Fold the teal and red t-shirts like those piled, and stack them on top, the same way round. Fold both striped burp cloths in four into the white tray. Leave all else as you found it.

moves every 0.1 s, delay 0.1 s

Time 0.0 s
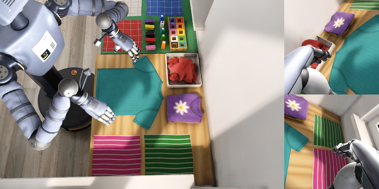C568 R461743328500600500590500457096t515488623i521606624m504606625r487607622l472604602e395747297 L484751408500600500410500543096t515512623i521394624m504394625r487393622l472396602e475751482

hold
R500498500 L500498500
R500492500e500492500 L500492500e500492500
R500485500e500485500 L500485500e500485500
R499478500e501479500 L499478500e500480499
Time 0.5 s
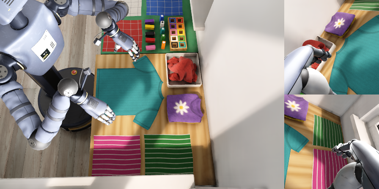C568 R461740328500600500590500457096t515488623i521606624m504606625r487607622l472604602e395746297 L485749408500600500410500543096t515512623i521394624m504394625r487393622l472396602e475750482

R499474500e502476500 L499474500e501477498
R500474500e502476500 L500474500e501476498
R500478500e501478500 L500478500e500478500
R500480500e500480500 L500480500e500479501
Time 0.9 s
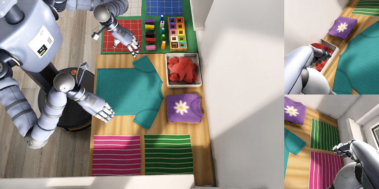C568 R461730328500600500590500457096t515488623i521606624m504606625r487607622l472604602e395736297 L484738408500600500410500543096t515512623i521394624m504394625r487393622l472396602e476740481

R500480500e500480500 L500480500e500480501
R500480500e500480500 L500480500e500480500
R500481500e500480500 L500481500e499481500
R500480500e500479500 L500480500e500480500
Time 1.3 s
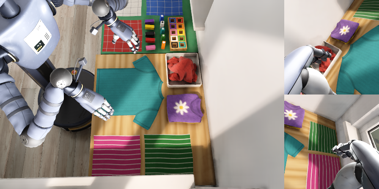C568 R461721328500600500590500457096t515488623i521606624m504606625r487607622l472604602e395727297 L484730408500600500410500543096t515512623i521394624m504394625r487393622l472396602e476731481

R500481500e500480500 L500480500e500480501
R500483500e499482500 L500483501e499482502
R499488500e497486500 L499489501e498486503
L499495500
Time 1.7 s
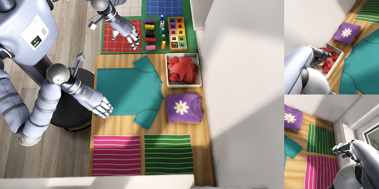C568 R461713328500600500590500457096t515488623i521606624m504606625r487607622l472604602e395719297 L484722408500600500410500543096t515512623i521394624m504394625r487393622l472396602e475723482

hold
hold
R501499500
hold
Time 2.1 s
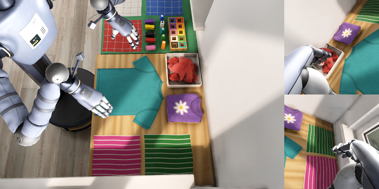C568 R461713328500600500590500457096t515488623i521606624m504606625r487607622l472604602e394717297 L484722408500600500410500543096t515512623i521394624m504394625r487393622l472396602e475721482

B500500501
B500500506
B499500514
B499500525
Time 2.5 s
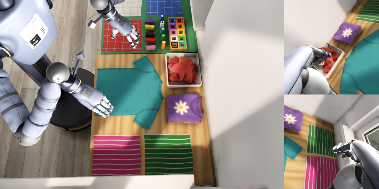C568 R462713329500600500591500458096t515488623i521606624m504606625r487607622l472604602e395717297 L484721409500600500409500542096t515512623i521394624m504394625r487393622l472396602e475721483

R500499502 B498500534
L501500502 B498500543
R500500502 L500500502 B497500551
R501500501 B497500559
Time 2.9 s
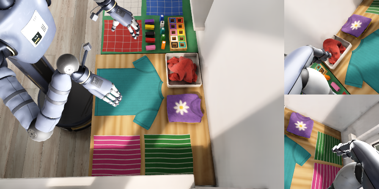C568 R471713341500600500595500468096t515488623i521606624m504606625r487607622l472604602e406717302 L484721424500600500405500532096t515512623i521394624m504394625r487393622l472396602e468721494

B497500565
R500499501 L500499501 B496500571
B496500575
L499499501 B496500579
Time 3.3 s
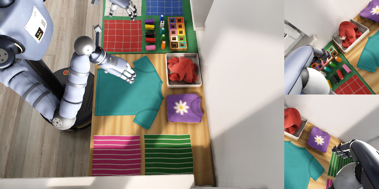C568 R483713366500600500599500488096t515488623i521606624m504606625r487607622l472604602e427717313 L480721449500600500401500512096t515512623i521394624m504394625r487393622l472396602e450721514

B496500581
B496500582
B496500582
B495500581
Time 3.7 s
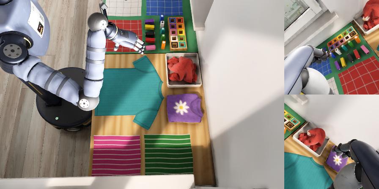C568 R491713398500600500599500512096t515488623i521606624m504606625r487607622l472604602e449717333 L468721478500600500401500488096t515512623i521394624m504394625r487393622l472396602e424721533

B495500578
B496500574
B497500570
B497500564
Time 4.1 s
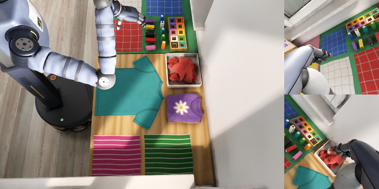C568 R491712429500600500594500534096t515488623i521606624m504606625r487607622l472604602e466717357 L450721502500600500406500466096t515512623i521394624m504394625r487393622l472396602e395721546

B497500557
B497500548
L500500499 B498500540
R500500498 B498500531
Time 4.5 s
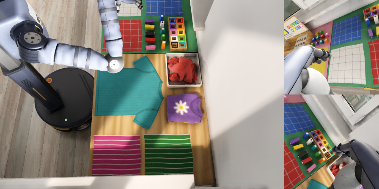C568 R487713451500600500587500549096t515488623i521606624m504606625r487607622l472604602e474717377 L435721516500600500413500451096t515512623i521394624m504394625r487393622l472396602e371721551

L501500499 B499500522
B499500512
R501500498 L501499499 B497500504
B489500500
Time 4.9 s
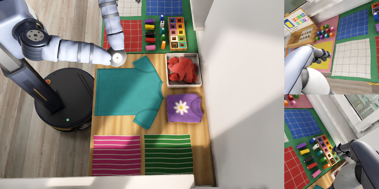C568 R485713458500600500584500554096t515488623i521606624m504606625r487607622l472604602e476717385 L429721520500600500416500446096t515512623i521394624m504394625r487393622l472396602e362721551

L500499498 B476500499
B462500500
B451500500
B443500501
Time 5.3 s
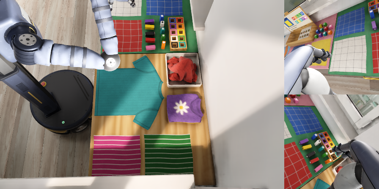C568 R476713451500600500584500554096t515488623i521606624m504606625r487607622l472604602e468717380 L421722513499600500416499446096t515512623i521394624m504394625r487393622l472396602e354721546

B439500501
B438500500
B441500500
B447500500
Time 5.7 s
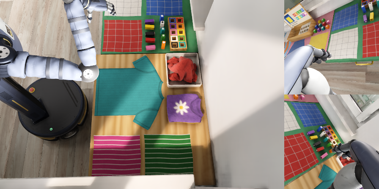C568 R453713437500600500584500554096t515488623i521606624m504606625r487607622l472604602e447717366 L398721499500600500416500446096t515512623i521394624m504394625r487393622l472396602e333721532

R500500501 B455500500
B466500500
B479500500
L503502502
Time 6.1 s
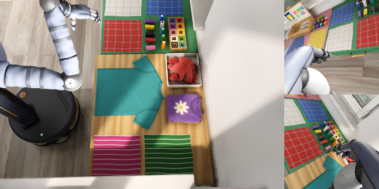C568 R437712427500600500584499554096t515488623i521606624m504606625r487607622l472604602e430717355 L382721489500600500416500446096t515512623i521394624m504394625r487393622l472396602e316721522

hold
hold
hold
hold
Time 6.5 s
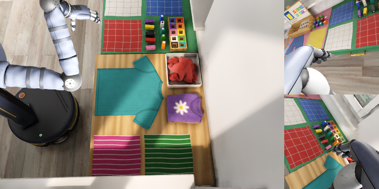C568 R438713428500600500584500554096t515488623i521606624m504606625r487607622l472604602e429717355 L383722490500600500416500446096t515512623i521394624m504394625r487393622l472396602e314721521

hold
hold
hold
B500500499
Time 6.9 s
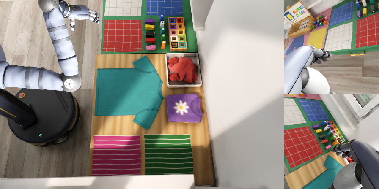C568 R437713427500600500584500554096t515488623i521606624m504606625r487607622l472604602e429717354 L382721489500600500416500446096t515512623i521394624m504394625r487393622l472396602e314721521

B500500493
B500500483
B500500471
R501500498 B500500461
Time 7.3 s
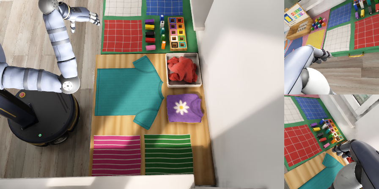C568 R438712423500600500586500551096t515488623i521606624m504606625r487607622l472604602e428717352 L385721487500600500414500449096t515512623i521394624m504394625r487393622l472396602e317721520

L501500498 B500500452
B500500444
R500500499 L500499499 B500500436
R500500499 B500500430
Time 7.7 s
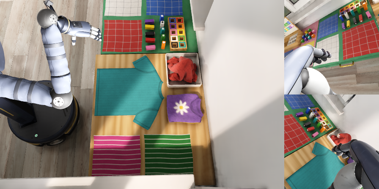C568 R442712402500600500593500538096t515488623i521606624m504606625r487607622l472604602e421717335 L399721473500600500407500462096t515512623i521394624m504394625r487393622l472396602e335721517

L501500499 B500500425
B500500422
R499500499 B500500420
B500500420
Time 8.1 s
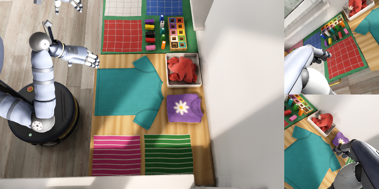C568 R441713371500600500599500516096t515488623i521606624m504606625r487607622l472604602e406717310 L416721450500600500401500484096t515512623i521394624m504394625r487393622l472396602e363721507

B500500421
B500500424
B500500428
B500500434
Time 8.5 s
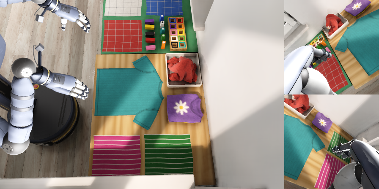C568 R433713339500600500600500492096t515488623i521606624m504606625r487607622l472604602e384717289 L426721422500600500400500508096t515512623i521394624m504394625r487393622l472396602e388721490

B500500440
R500499501 B500500448
B500500458
B500500468
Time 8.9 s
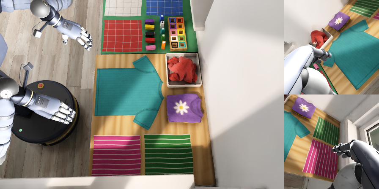C568 R422712318500600500597500475096t515488623i521606624m504606625r487607622l472604602e365717276 L430721401500600500403500525096t515512623i521394624m504394625r487393622l472396602e405721473

R501500502 L500500502 B500500478
B500500488
L500500502 B504500499
B512500508
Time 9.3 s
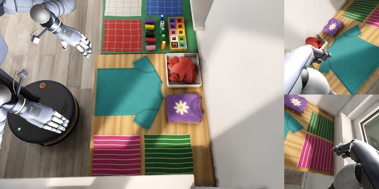C568 R418713312500600500595500470096t515488623i521606624m504606625r487607622l472604602e356717272 L430721394500600500405500530096t515512623i521394624m504394625r487393622l472396602e411721466

B524500517
R504502500 B535501524
L504502500 B546501530
R504502501 B554502534
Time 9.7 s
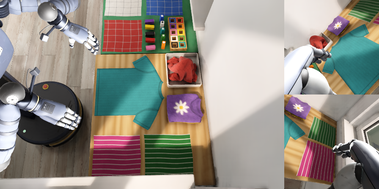C568 R433712315500600500597500476096t515488623i521606624m504606625r487607622l472604602e371717272 L440721398500600500403500525096t515512623i521394624m504394625r487393622l472396602e416721468

B560502538
R501500501 B564502541
B566503542
B565503543
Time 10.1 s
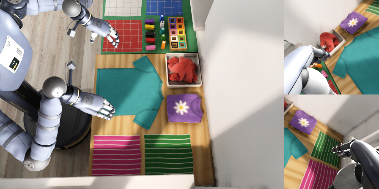C568 R467712324500600500599500487096t515488623i521606624m504606625r487607622l472604602e408717274 L464721407500600500401500513096t515512623i521394624m504394625r487393622l472396602e431721474

B562503539
B557502535
B549502531
L498499500 B540501525
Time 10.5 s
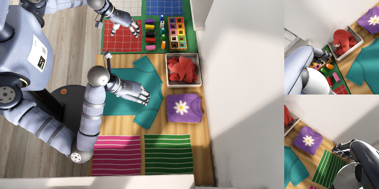C568 R499713338500600500600500499096t515488623i521606624m504606625r487607622l472604602e447717281 L487722420500600500400500501096t515512623i521394624m504394625r487393622l472396602e446721483

B529501518
R497498499 L497499499 B518501511
hold
hold
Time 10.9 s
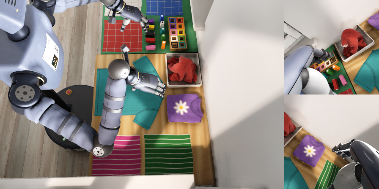C568 R512713345500600500600500504096t515488623i521606624m504606625r487607622l472604602e467717286 L496722426500600500400499497096t515512623i521394624m504394625r487393622l472396602e453721487

L497498499
hold
hold
hold
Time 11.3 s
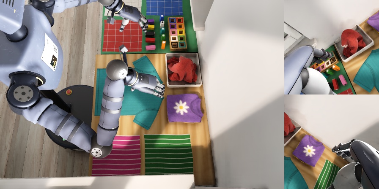C568 R511712344500600500600500503096t515488623i521606624m504606625r487607622l472604602e466717286 L495721426500600500400500497096t515512623i521394624m504394625r487393622l472396602e453721487

hold
hold
R488510510500493500500t500505501i500495501m500494500r500494500l500496502e495497490 L502509501500507500500t500495501i500505501m500506500r500506500l500504502e490499511 B500500500
R478521521500486500500t500512501i500488501m500488500r500488500l500491505e490494481 L506519502500514500500t500489501i500512501m500512500r500512500l500509505e481499521
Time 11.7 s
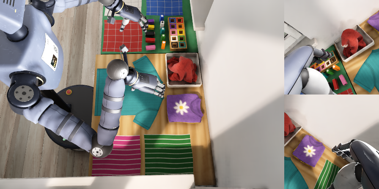C568 R511713345500600500600500505096t515488623i521605624m504606625r487606622l472604602e467717286 L495722426500600500400500498096t515512623i521395624m504394625r487393622l472396602e453721487

R473526526500483500500t500512501i500487501m500488500r500488500e489491479 L507524503500517500500t500488501i500513501m500512500r500512500e478503521
R473526526500483500500t500512500i500489500m500488500r500488500l501494503e491490482 L506523503500517499500t500487500i500511500m500512500r500512500l501506503
R473526524501484500500t500512500i500489500m500488500r500488500l501491503e493498490 L506523502500516499500t500488500i500511500m500512500r500512500l501509503
R474525523501484501500t500512500i500489500m500488500r500488500l500490502 L507522502500516500500t500488500i500511500m500512500r500512500l500510502
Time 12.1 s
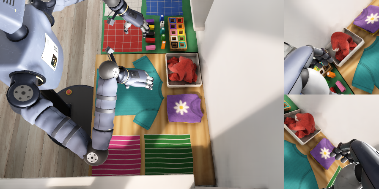C568 R500724355501600499596500528071t515504624i521589626m504590625r488590622l472594607e463714279 L498732427500600501403500522071t515496624i521411626m504410625r488410622l472406607e445722495

R475525523500484501500t500512500i500489500m500488500r500488500l500489501 L507522502499516500500t500488500i500511500m500512500r500512500l500511501e485512506
R476525523500484500500t500501500i500500499m500499500r500495500l500493500 L507522502499515500500t500496500i500501500m500501500r500505500l500507500e486513504
R476525523501485500500t500508499i500496499m500498499r500495500l500493500 L506522502500515500500t501486498i500506499m500503499r500505500l500506500
R476524522501485500500t500501500i500496500m500496500r500497500l500497500 L505522502500514500500t500498500i500504500m500504500l500504500
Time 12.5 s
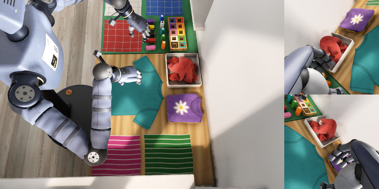C568 R489735365500600499586500550051t515514624i521580625m504580625r488578622l473581609e461719279 L501741427500600500410500544050t515485624i521420626m504420625r488422622l473419609e439727498

R477525521500485500500t500504500m500495500l500497500 L505522501500514500500t500498500i500503500m500502500r500502500
R478524521500486500500t500499500i500500501m500499500e497519509 L505521501500514499500t500489498i500508499m500505499
R478524520500486501500t501513498i500495499m500498499e495521510 L505521502500514499500t499501500i500501500m500501500
R478524520500486501500t500502500i500498500m500498500 L505521502499514500500i500498500
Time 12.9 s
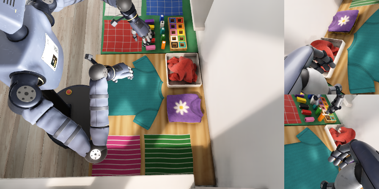C568 R479745374500600500574500568043t515518624i521576626m504576625r488575622l472577609e460726282 L504750428500600500422500563033t516474623i521428625m504425625r488424622l473422609e435729499

R479524519501486500500t500505499i500496499 L505521501499514500500
R479524519501487500500t499495501i500501501 L505521501500513500500
R480523519500487500500i500501500 L504521501500513500500
R480523519500487500500 L503521501500513500500
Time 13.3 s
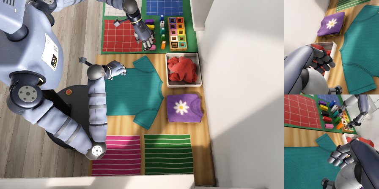C568 R470756382500600500558500581037t515521624i521573625m504574625r488575622l472577609e458734286 L506760429500600500436500577042t514481624i521424625m504425625r488424622l473422609e434731498

R481523518500487500500t500499500i500501500 L504521501500512500500
R481523517500488500500 L504520501500512500500
R481523517501488500500 L503520501500512500500
R482523516501488500500 L503520501500512500500
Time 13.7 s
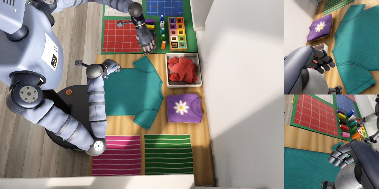C568 R461766390500600500542500591039t515519624i521574625m504574625r488575622l472577609e457739290 L507769429500600500452500588042t514481624i521424625m504425625r488424622l473422609e434734496

R483523516500489500500 L503520501500512500500
R483522516500489500500 L502520501500511499500
R483522515500489500500 L502520500500511499500
R483522515500489500500 L502520501500511500500
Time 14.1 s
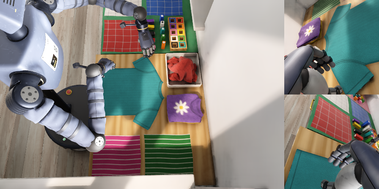C568 R454776397500600500526500597039t515519624i521575625m504574625r488575622l472577609e455744295 L508778430500600500468500595042t514481624i521424625m504425625r488424622l473422609e436736494

R484522514501490500500 L502519500500510500500
R485522513501490500500 L502519501500510500500
R486521513500490500500 L502520501500510500500
R486521513500490500500 L502519501500509500500
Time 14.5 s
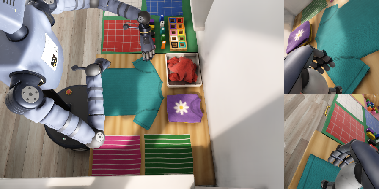C568 R447785403500600500510500599039t515519624i521574625m504574625r488575622l472577609e453748299 L509786430500600500483501599042t514481624i521424625m504425625r488424622l473422609e438739490

R486521513500491500500 L502519500501509500500
R487520511500492500500 L501517500501509500500
R492512507500495500500 L501510500
L500503500500502500500
